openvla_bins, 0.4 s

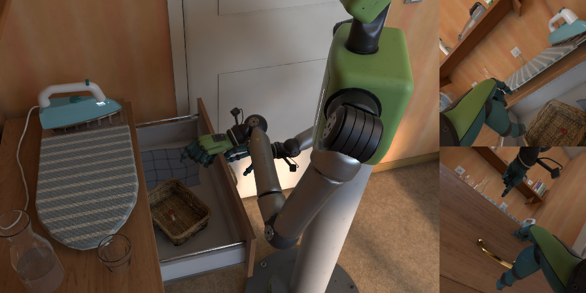R 65 75 1477, -77 57 30, -60 -49 -63, 96, tips 15 -12 123, 21 106 124, 4 106 125, -13 107 122, -28 104 102. L -78 48 1248, -51 73 46, 81 21 55, 49, tips 15 -3 124, 15 -90 125, 6 -44 74, -10 -40 66, -21 -39 60. Camera 1175, 0 -73 -68

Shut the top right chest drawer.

86 137 120 127 124 130 255 128 128 128 128 128 128 128 128 128 128 128 128 128 128 128 128 128 128 128 128 128 129 128 128 128 128 128 128 128 128 128 128 128 128 128 128 128
